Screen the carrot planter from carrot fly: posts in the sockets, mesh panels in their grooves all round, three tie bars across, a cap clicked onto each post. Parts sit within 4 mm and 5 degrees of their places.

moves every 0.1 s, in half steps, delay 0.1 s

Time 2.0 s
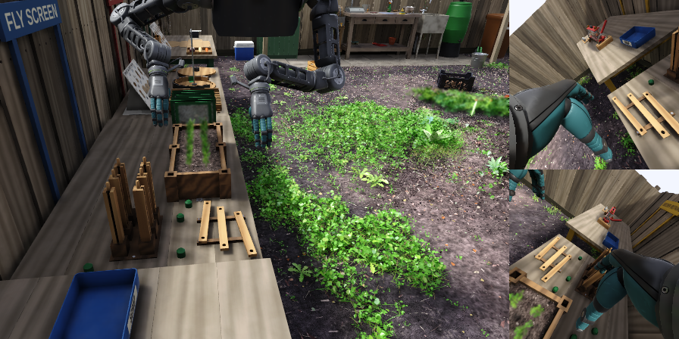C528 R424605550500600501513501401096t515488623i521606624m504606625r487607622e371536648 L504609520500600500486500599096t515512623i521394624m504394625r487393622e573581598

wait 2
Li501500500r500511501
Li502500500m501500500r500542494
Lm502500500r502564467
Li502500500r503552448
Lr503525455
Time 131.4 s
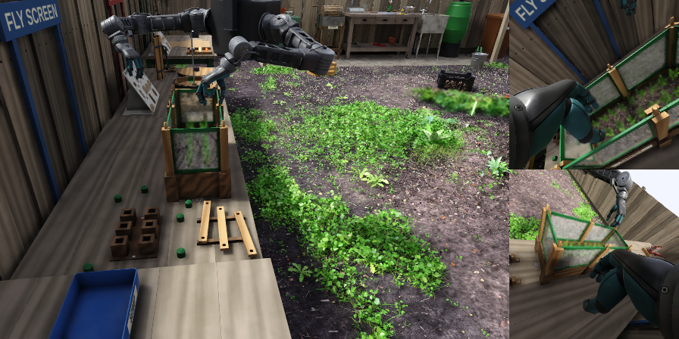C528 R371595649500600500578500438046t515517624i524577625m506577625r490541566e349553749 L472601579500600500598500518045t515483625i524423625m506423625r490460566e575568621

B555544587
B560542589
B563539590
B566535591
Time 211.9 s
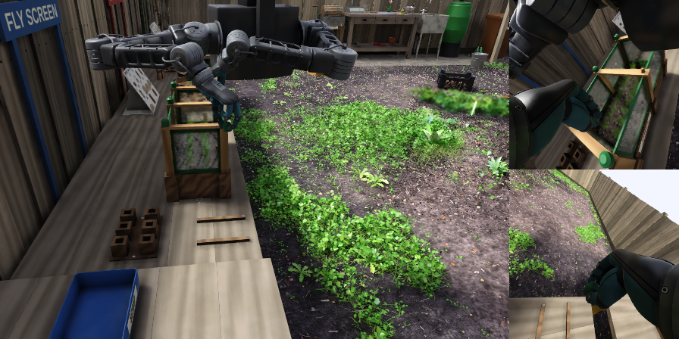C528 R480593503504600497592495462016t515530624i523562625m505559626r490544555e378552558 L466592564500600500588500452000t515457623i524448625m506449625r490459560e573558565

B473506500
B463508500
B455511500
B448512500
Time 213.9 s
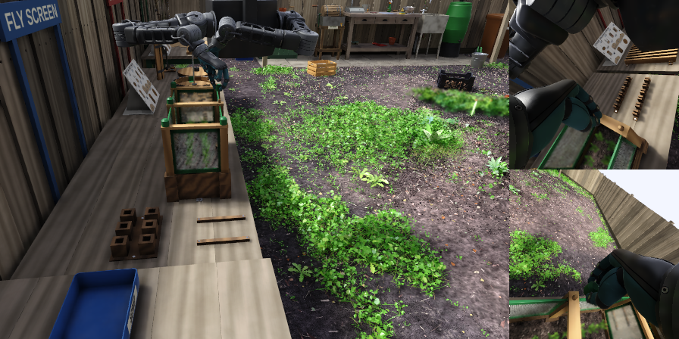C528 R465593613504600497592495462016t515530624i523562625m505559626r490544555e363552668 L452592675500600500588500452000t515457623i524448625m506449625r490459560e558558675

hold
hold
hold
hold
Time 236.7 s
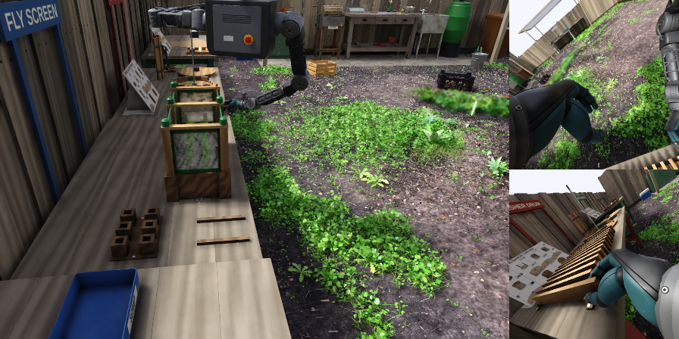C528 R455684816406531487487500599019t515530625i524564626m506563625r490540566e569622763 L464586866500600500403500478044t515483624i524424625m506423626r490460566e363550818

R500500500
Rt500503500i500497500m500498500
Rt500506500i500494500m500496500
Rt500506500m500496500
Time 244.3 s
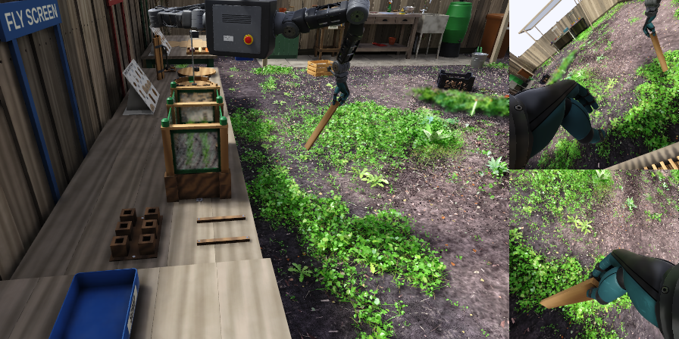C528 R628656754464592483584540536005t516537624i525557625m506557624r490543556e621526703 L464586866500600500403500478044t515483624i524424625m506423626r490460566e363550818

R582522453489522480500
R582522453491522479500
R580522454494520481500
R582520455494522481500
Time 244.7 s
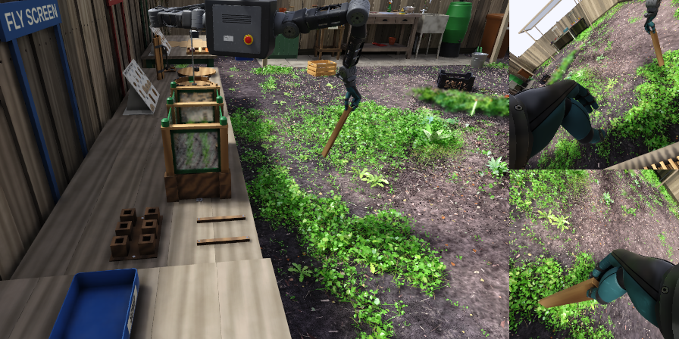C528 R644660744474595482593530521005t516537624i525557625m506557624r490543556e622529703 L464586866500600500403500478044t515483624i524424625m506423626r490460566e363550817

R582520455494522481500
R582520455493522479500
R582522453493522479500
R582522453496522480500
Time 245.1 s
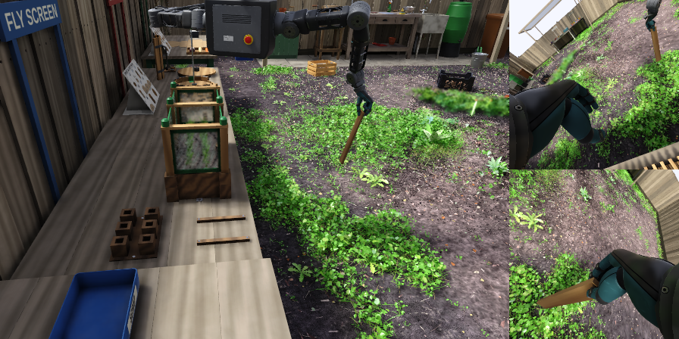C528 R661665735484597481598517505005t516537624i525557625m506557624r490543556e623534705 L464586866500600500403500478044t515483624i524424625m506423626r490460566e363550817

R582522453496522480500
R582520453495524479500
R580522454497524478500
R582522453498524480500t508545471i493473485m499479487
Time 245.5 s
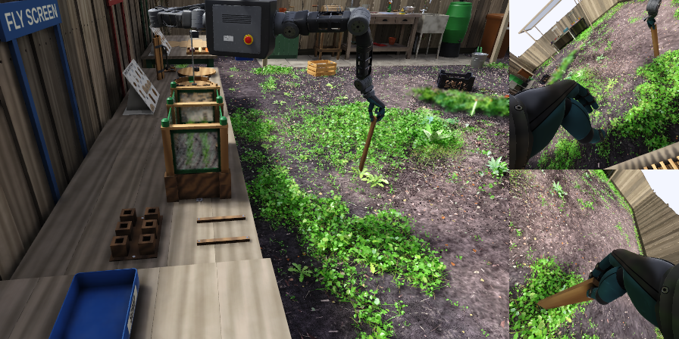C528 R678669725495598480599503489005t516537624i525557625m506557625r490543556e625541708 L464586866500600500403500478044t515483624i524424625m506423626r490460566e363550817

R582522453498522480500
R582520453498522480500
R580520452500522480500
R580520454500522480500
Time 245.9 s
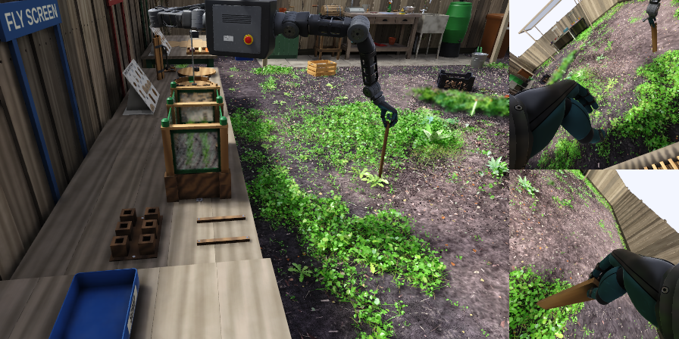C528 R694673716504598480596490474005t515537624i524557625m505557624r490543556e627551712 L464586866500600500403500478044t515483624i524424625m506423626r490460566e363550817

R570518462500520482500
R553514472501516485500
R527508484
R510502492
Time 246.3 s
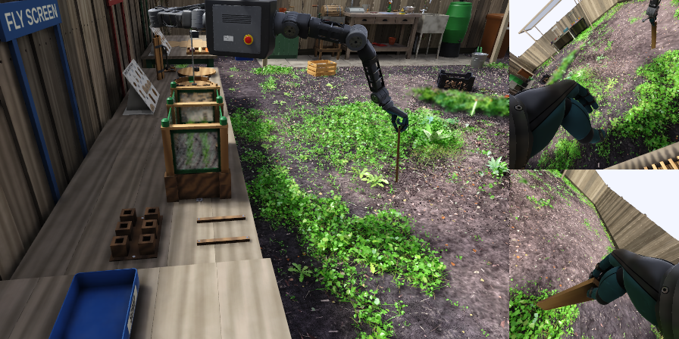C528 R706676709512597479591481463005t515537624i524557625m505557624r490543556e627560716 L464586866500600500403500478044t515483624i524424625m506423626r490460566e363550817

hold
R500500502500500498500
hold
hold
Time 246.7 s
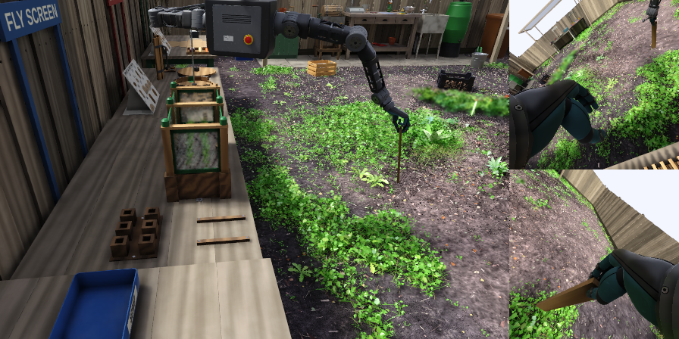C528 R706676709512597479591481463005t515537624i524557625m505557624r490543556e627560716 L464586866500600500403500478044t515483624i524424625m506423626r490460566e363550817

R500498500
B499500499
B495498493
B490495483
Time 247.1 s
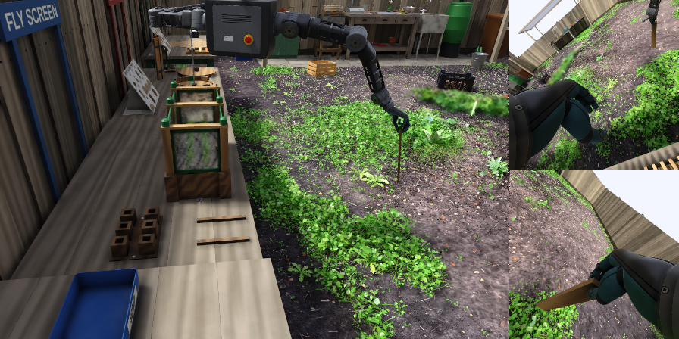C528 R705676708512597479591481463005t515537624i524557625m505558624r490543556e627560715 L464586866500600500402500478044t515483624i524424625m506423626r490460566e363550818

B484493473
B479490464
B474487455
B469483447
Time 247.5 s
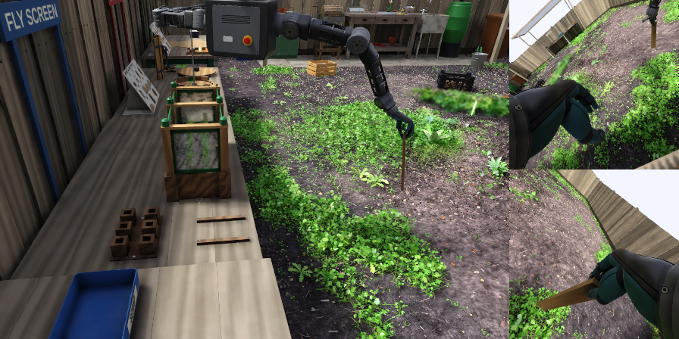C528 R702676679510597478587481455005t515537624i524557625m505558624r490543556e625560694 L477586859500600500401500487044t515483624i524424625m506423626r490460566e372550820

B464479440
B460474433
B457470427
B455466421
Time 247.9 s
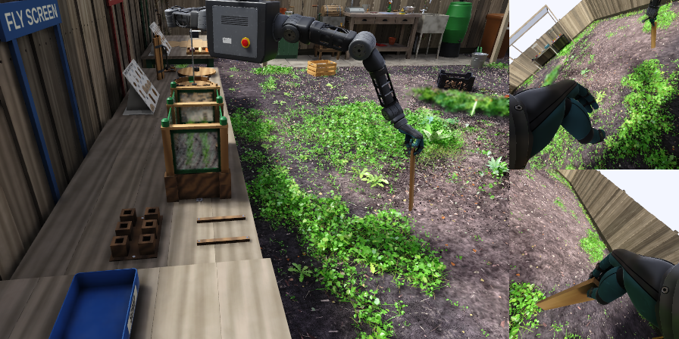C528 R691676623506597477577480440005t515537624i524557625m505558624r490543556e618560651 L502586841500600500400500505044t515483624i524424625m506423626r490460566e392550822

B454461417
B455456414
B456452412
Rt508545471 B458449411
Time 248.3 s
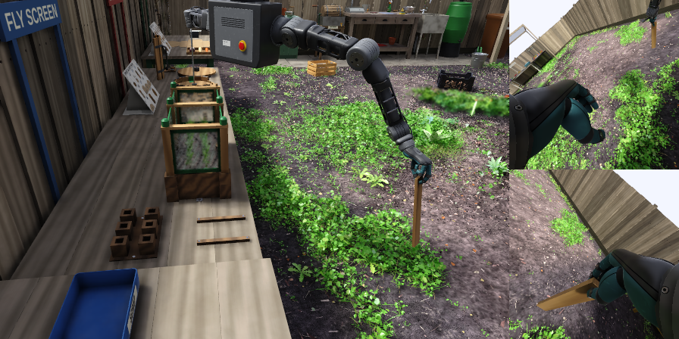C528 R667676554501597476561480423005t515537624i524557625m505558624r490543556e602560599 L534586810500600500404500529044t515483624i524424625m506423626r490460566e423550817

B461446411
B465444412
B469444413
B474445416
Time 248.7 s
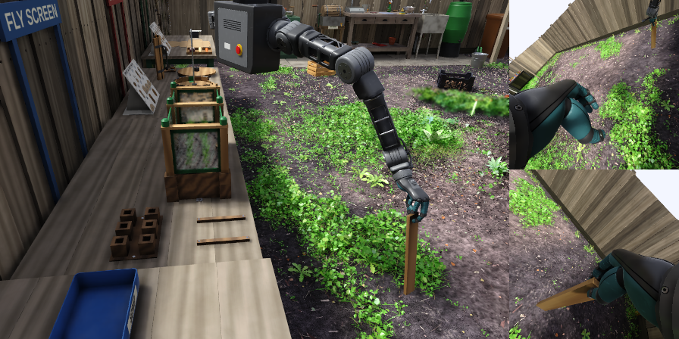C528 R632676489495597476540480411005t514537624i524557625m505558624r490543556e580560549 L565586770500600500414500551044t515483624i524424625m506423626r490460566e459550805

B479447420
B484449426
B487453431
B491458438
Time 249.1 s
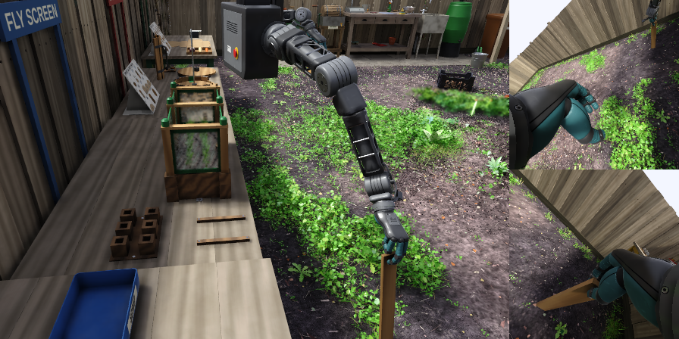C528 R595676443490597478521480404005t514537624i524557625m505558624r490543556e556560513 L588586732500600500427500568044t515483624i524424625m506423626r490460566e492550788

B494464445
B496470453
B497475461
B499482470
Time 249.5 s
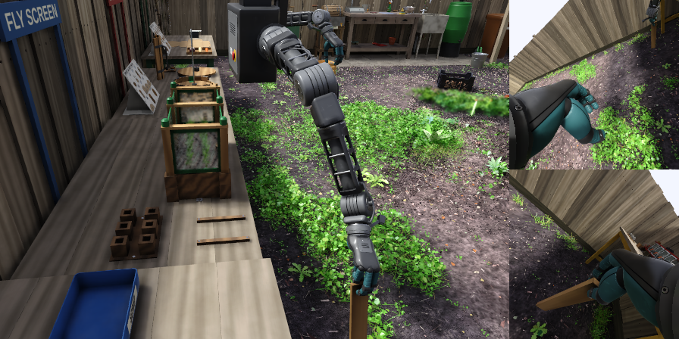C528 R567676419487597480507481402005t514537624i524557625m505558624r490543556e539560493 L601587706500600500437500578044t515483624i524424625m506423626r490460566e513550775

B500492480
B500499489
hold
hold
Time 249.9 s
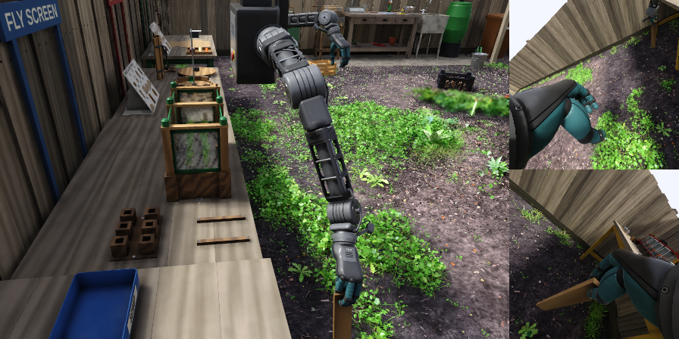C528 R559676416486597481503481402005t514537624i524557625m505558624r490543556e534560490 L604586700500600500440500580044t515483624i524424625m506423626r490460566e519550772

hold
hold
hold
hold
